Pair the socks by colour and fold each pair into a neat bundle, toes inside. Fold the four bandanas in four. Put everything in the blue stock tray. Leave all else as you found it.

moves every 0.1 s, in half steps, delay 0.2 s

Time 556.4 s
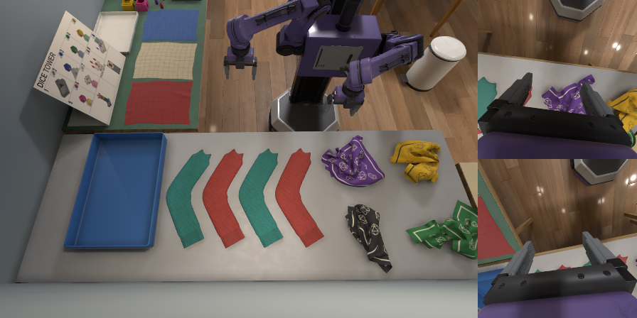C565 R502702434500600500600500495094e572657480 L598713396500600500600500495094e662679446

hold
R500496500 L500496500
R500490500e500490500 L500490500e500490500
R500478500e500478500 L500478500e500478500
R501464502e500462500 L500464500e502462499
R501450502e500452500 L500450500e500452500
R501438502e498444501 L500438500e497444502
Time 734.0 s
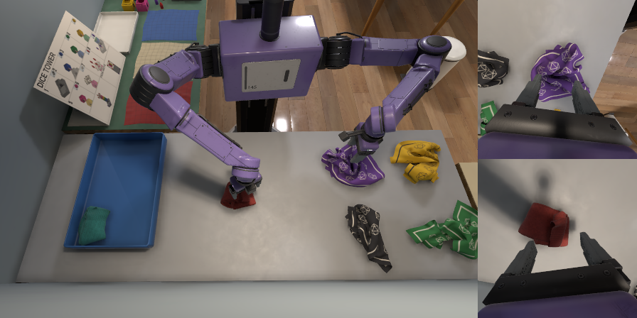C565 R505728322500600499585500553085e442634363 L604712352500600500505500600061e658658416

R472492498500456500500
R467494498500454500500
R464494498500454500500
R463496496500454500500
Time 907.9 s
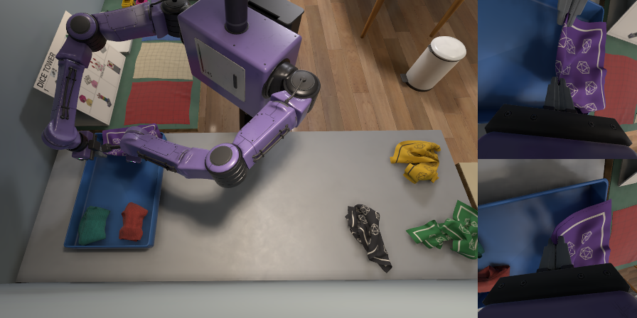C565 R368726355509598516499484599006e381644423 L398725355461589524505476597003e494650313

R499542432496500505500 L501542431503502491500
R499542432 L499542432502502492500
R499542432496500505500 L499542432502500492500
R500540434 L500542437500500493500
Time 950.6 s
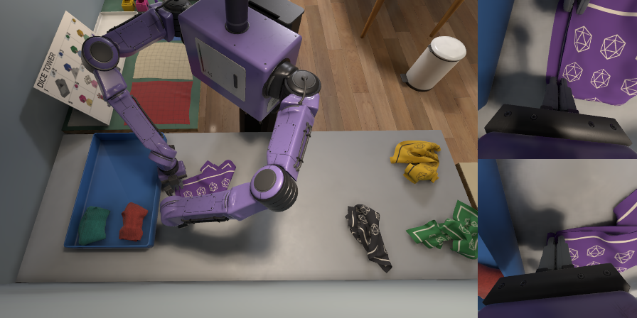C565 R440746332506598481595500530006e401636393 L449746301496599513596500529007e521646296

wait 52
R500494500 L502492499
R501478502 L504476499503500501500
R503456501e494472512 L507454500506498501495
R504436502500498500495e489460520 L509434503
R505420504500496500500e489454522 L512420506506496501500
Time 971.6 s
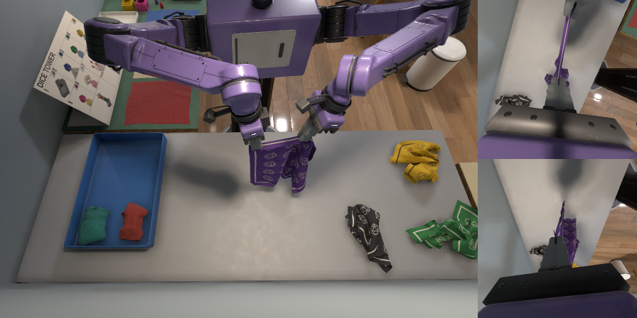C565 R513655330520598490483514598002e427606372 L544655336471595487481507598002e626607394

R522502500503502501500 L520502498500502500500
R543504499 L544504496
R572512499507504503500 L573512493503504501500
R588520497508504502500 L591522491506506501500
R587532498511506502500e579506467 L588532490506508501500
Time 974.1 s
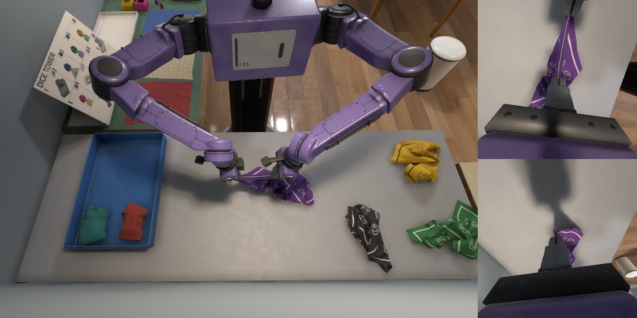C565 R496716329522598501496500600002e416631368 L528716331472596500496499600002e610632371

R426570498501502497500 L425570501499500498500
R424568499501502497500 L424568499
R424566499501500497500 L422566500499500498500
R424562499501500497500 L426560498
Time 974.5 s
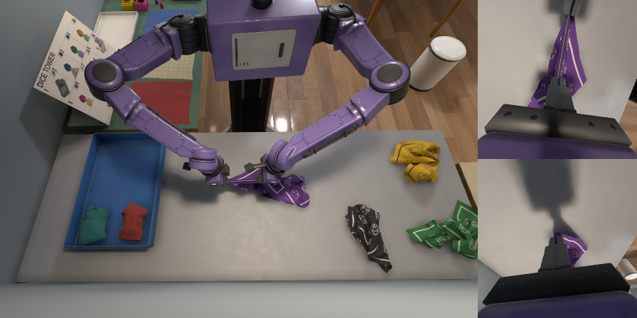C565 R484727329524597501496500600002e409638372 L516727331473596500497499600002e598639366

R428554499 L428554499499500498500
R438544499499500498500 L438544499499498498500
R451534500499500498500 L451534500
R470520502 L470520499499498498500
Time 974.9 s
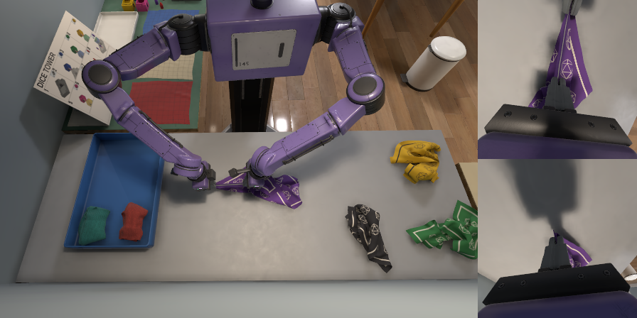C565 R472737329525597501496500600002e403642377 L504737331474597500497499600002e586646364

R486510500
hold
hold
hold
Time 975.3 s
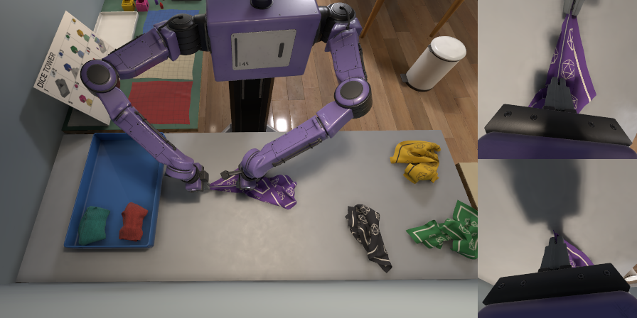C565 R468739329526597501496500600002e402643379 L500739330475597499496500600002e582648363

L500498500500502500510
L500498500500502500507
hold
hold
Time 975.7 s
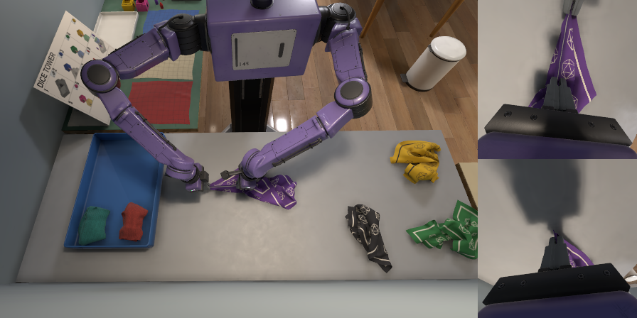C565 R468739329526597501496500600002e402643379 L500739330475597499496500600008e582648363

L500500500500500500510
hold
hold
hold
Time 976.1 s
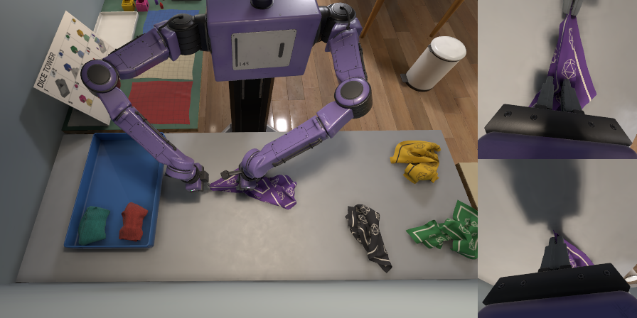C565 R468739329526597501496500600002e402643379 L500739330475597499497500600018e582648363

L501500502500500500509
hold
hold
hold
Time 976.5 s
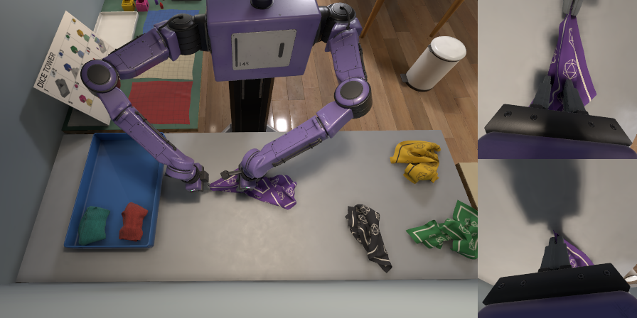C565 R468739329526597501496500600002e402643379 L500739330475597499497500600027e582648363

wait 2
L500484500500500500503
L503468501500500500507
L509446499
L517434500501500497503
L529430499
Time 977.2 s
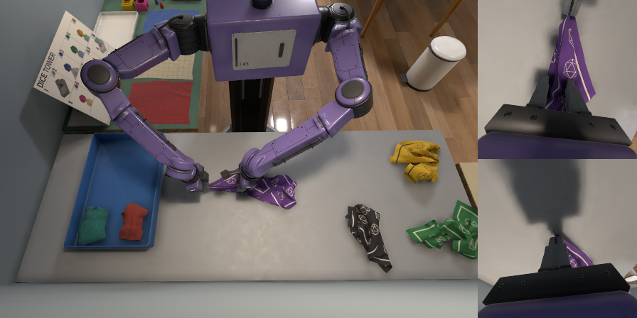C565 R468739329526597501496500600002e402643379 L501737330475597499497500600034e583646363

L540432499501500494500
L558438496502500489500
L573444496501500484500
L586458494501500480500
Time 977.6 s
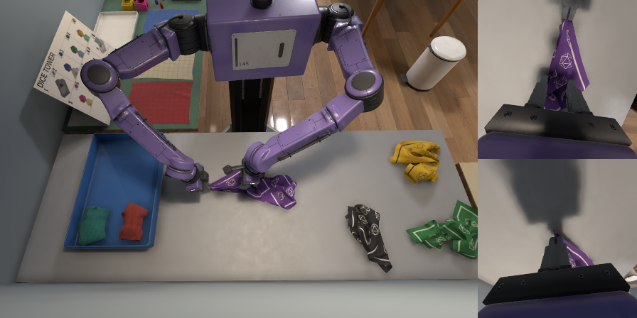C565 R468739329526597501496500600002e402643379 L505726330476597499496500600037e589638364

L591474495501500480503
L590488493501500480500e532462514
L586496494502500482500
L573498493501500484500
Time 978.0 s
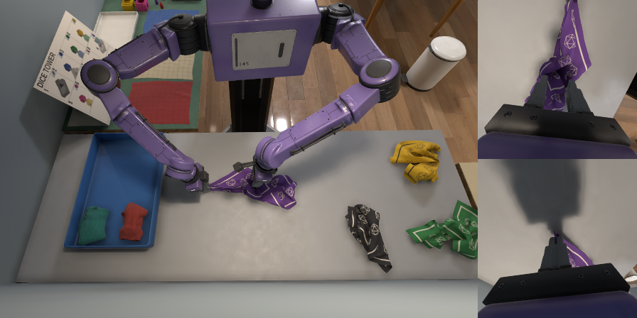C565 R468739329526597501496500600002e402643379 L519719329486599499496500600040e595630366

L557500495502500489500
L537500497
hold
hold
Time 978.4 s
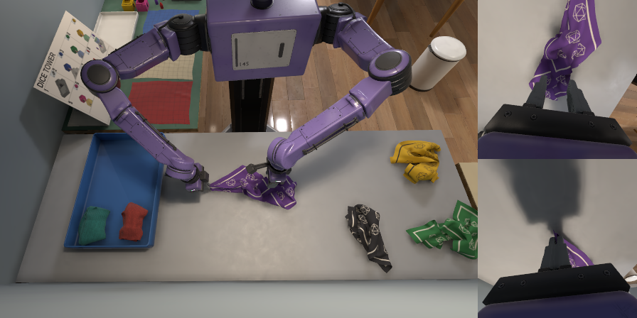C565 R468739329526597501496500600002e402643379 L530719328494600500496500600040e599627368

hold
hold
L498506501501492497500
L497512502501482497497
L492524503502470496500
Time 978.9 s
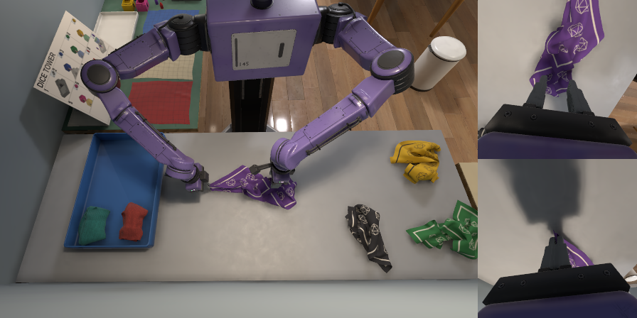C565 R468739329526597501496500600002e402643379 L531719328495600500496500600040e599627368

L490532502501464494496
L490538502501458494500
L490542502501458494500
L491546504499460496500
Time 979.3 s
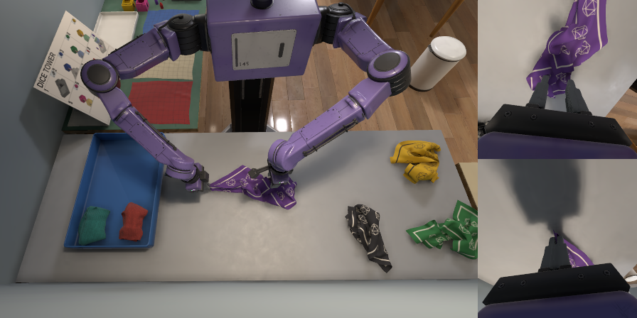C565 R468739329526597501496500600002e402643379 L530722329497600500481499598035e595630367

L491548504501464497500
L492550503499470498500
L492550503499474498500
L494552502499480498500
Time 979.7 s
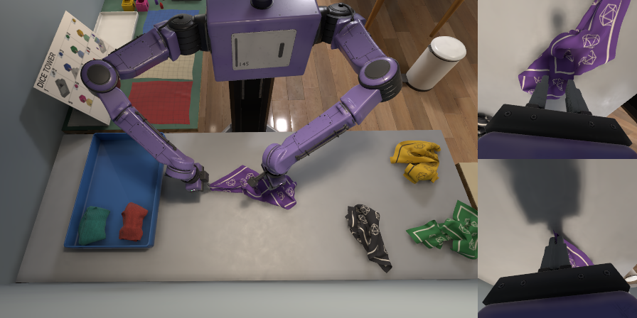C565 R468739329526597501496500600002e402643379 L529730329500600500459499591035e592634365

L495554503500484500500
L497554502500488500500
L497550502500490500500
L498540501
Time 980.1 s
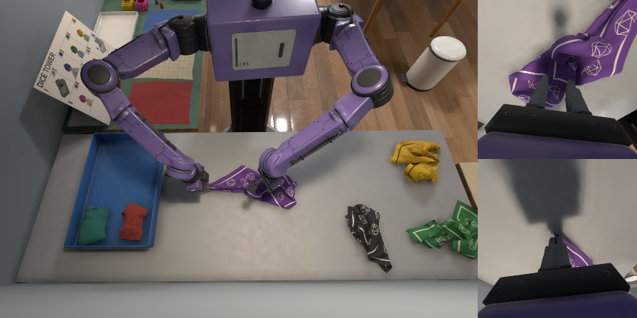C565 R468739329526597501496500600002e402643379 L528738329500600500449500586035e589640364

L500526500
L500518500498498501497
L500512500
L500510500
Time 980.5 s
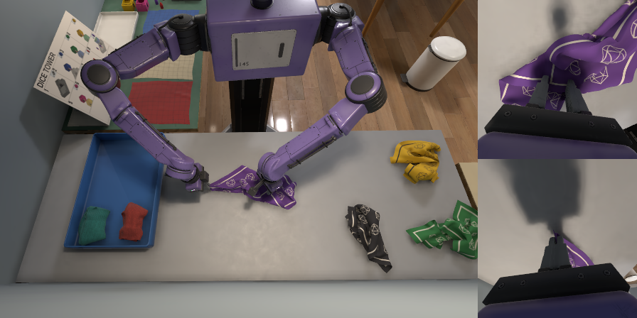C565 R468739329526597501496500600002e402643379 L527745330500600501446500584035e588643364

L500506500500500500500
hold
hold
R500500500 L500504500500500500503
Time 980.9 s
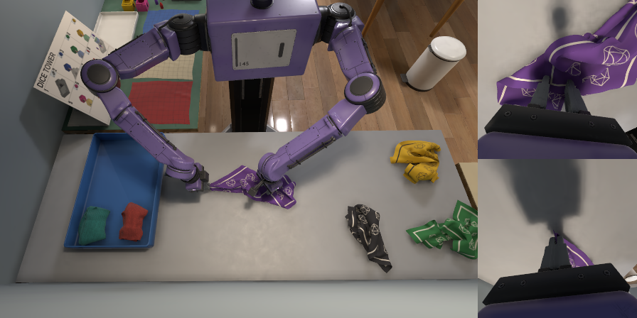C565 R468739329526597501496500600002e402643379 L527746330500600500445500584032e588644364

hold
hold
L500504500500500500497
hold
hold
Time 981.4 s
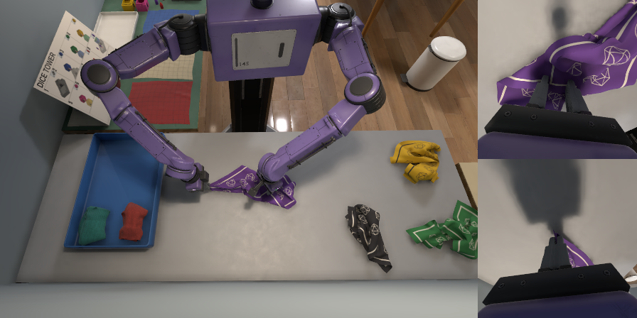C565 R468739329526597501496500600002e402643379 L527746330500600500445500584035e588644364

hold
hold
L500504500500500500496
hold
L502504499500500500493
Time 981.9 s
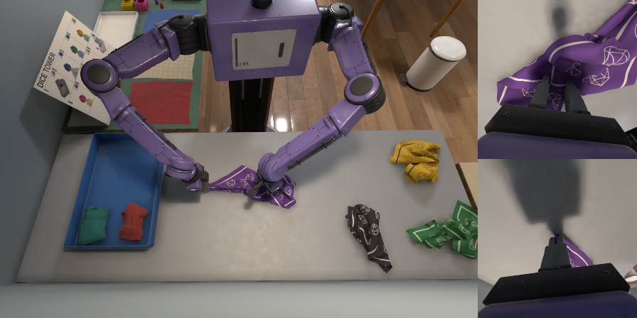C565 R468739329526597501496500600002e402643379 L527746330500600500445500584029e588644364

hold
L502504499500500500494
hold
L502504499499500498494
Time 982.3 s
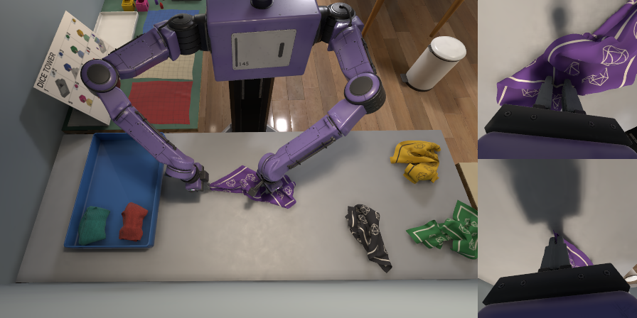C565 R468739329526597501496500600002e402643379 L527746330500600500445499584017e588644364

hold
L502504499499500498497
hold
L500504500500500500497
